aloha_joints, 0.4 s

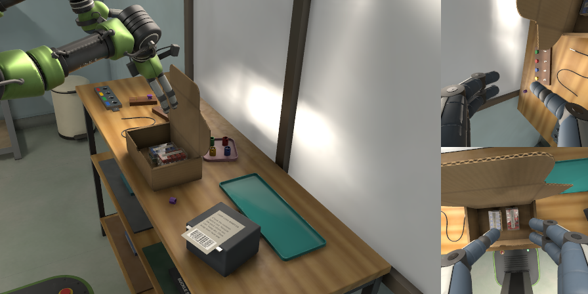R joints -17 -9 108 35 -71 97, 469 -54 222, 35 1 -94, 0 -100 -1, 42, tips 0 -30 146, 12 29 146, -12 29 147. L joints -6 -19 129 -1 -96 6, 464 197 314, 81 0 -59, -59 0 -81, 44, tips 0 32 145, 12 -30 146, -12 -30 146. Torso joints 826. Base. Camera 117 -989 682, 42 75 -51, 88 -47 3
[-0.103, -0.339, 2.259, -0.025, -1.678, 0.101, 0.35, 0.000, 0.032, 0.145, 0.012, -0.030, 0.146, -0.012, -0.030, 0.146, -0.296, -0.156, 1.892, 0.609, -1.239, 1.685, 0.33, 0.000, -0.030, 0.146, 0.012, 0.029, 0.146, -0.012, 0.029, 0.147, 0.826, 0.000, 0.000, 0.000]

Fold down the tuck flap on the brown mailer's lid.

[-0.373, -0.202, 2.092, -0.087, -1.663, 0.356, 0.36, 0.000, 0.032, 0.145, 0.012, -0.030, 0.147, -0.012, -0.030, 0.147, -0.049, -0.262, 1.620, 1.021, -1.044, 1.091, 0.31, 0.000, -0.029, 0.146, 0.012, 0.028, 0.146, -0.012, 0.028, 0.147, 0.826, 0.000, 0.000, 0.000]
